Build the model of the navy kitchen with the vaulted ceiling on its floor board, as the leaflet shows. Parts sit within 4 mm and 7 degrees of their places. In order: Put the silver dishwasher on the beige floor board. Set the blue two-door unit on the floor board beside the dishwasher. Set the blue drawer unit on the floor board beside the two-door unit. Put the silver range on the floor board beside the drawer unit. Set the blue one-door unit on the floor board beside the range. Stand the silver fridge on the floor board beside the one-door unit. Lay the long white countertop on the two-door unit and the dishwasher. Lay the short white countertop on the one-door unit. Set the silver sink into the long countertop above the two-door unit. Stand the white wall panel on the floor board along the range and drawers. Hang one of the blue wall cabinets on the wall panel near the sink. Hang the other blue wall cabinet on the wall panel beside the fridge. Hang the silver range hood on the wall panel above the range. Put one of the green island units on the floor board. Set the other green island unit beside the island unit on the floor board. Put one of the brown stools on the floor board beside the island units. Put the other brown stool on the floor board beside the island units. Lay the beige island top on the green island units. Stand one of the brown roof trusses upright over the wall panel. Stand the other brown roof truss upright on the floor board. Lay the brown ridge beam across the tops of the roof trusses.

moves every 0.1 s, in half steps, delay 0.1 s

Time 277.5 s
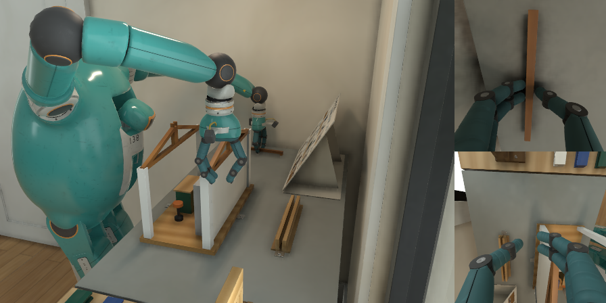C521 R496593448500600500402500522022t500480645i512519646m488519647e431515417 L534647642502600504459504409012t500515646i512486646m488486647e465559651

Lt500496500i500505500m500504500
Lt500495497i500503498m500504498
Lt500489494i500507496m500508496
Lt500486493i500510495m500510495
L500496500t500486494m500510496
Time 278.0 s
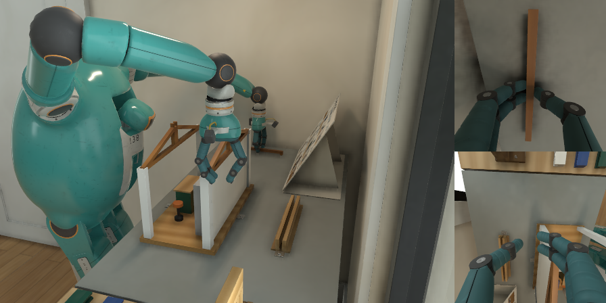C521 R496593448500600500402500522022t500480645i512519646m488519647e431515417 L534647642502600504459504409007t500512645i512488646m488488646e465559651

L500474500i500510496m500511496
L500448500t500486494i500511496
L500418498
L497400492m500511495
L485396464500498500500e483438512
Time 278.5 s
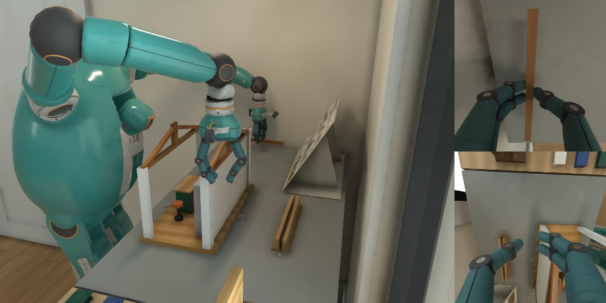C521 R496593448500600500402500522022t500480645i512519646m488519647e431515417 L534631641503600504459504409007t500512645i512488646m488488646e462550654

L474406435e481440508
L466418416500498500500
L461430406
L457442401500498502500
L458444397500498502500
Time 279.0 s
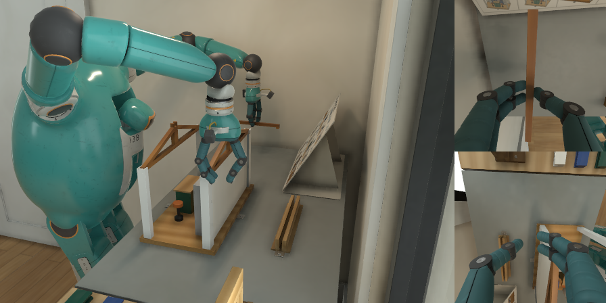C521 R496593448500600500402500522022t500480645i512519646m488519647e431515417 L524610619503600504461505408007t500512645i512488646m488488646e459538655

L458446395500498502500
L458450393500498502500e519470470
L458452393500496502500
L458454395
L456456393
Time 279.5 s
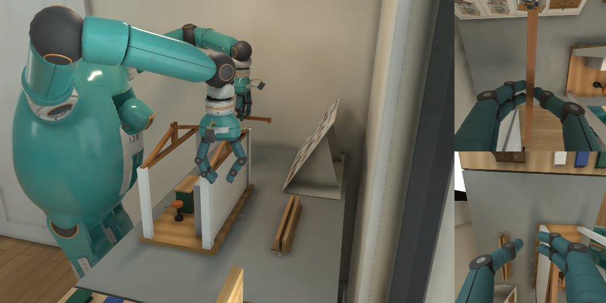C521 R496593448500600500402500522022t500480645i512519646m488519647e431514418 L513596590503600504463505407007t500512645i512488646m488488646e465530646

L456456393498498500500
L456458391e532470439
L456462391500496500500e531468429
L457462389
L458462391
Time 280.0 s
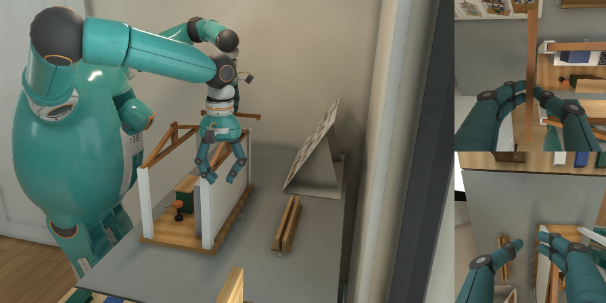C521 R496593448500600500402500522022t500480645i512519646m488519647e430514418 L500584560503600504465505406007t500512645i512488646m488488646e474523628

L456468391500498502500
L457466389
L457466389498496500500e510470402
L456468391
L460474398500498500500
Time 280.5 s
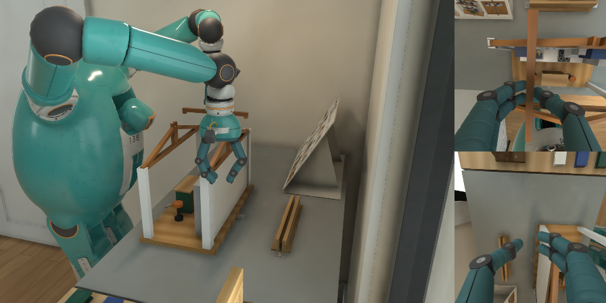C521 R496593448500600500402500522022t500480645i512519646m488519647e431515418 L488576530503600504467505406007t500512645i512488646m488488646e478516602

L465482410
L474498435
L484510460498498500500
L492510481
L497504492
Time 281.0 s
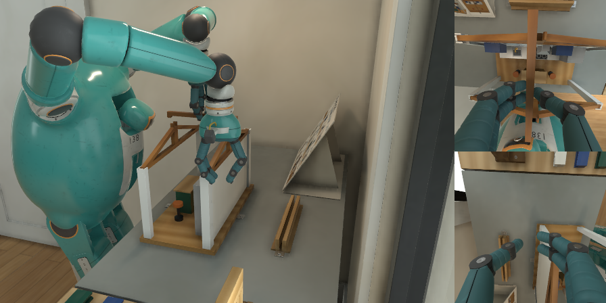C521 R496593448500600500402500522022t500480645i512519646m488519647e431515417 L482575514502600504469505405007t500512645i512488646m488488646e477515587

L500502498
hold
hold
L500500500
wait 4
L504498500
L506496501
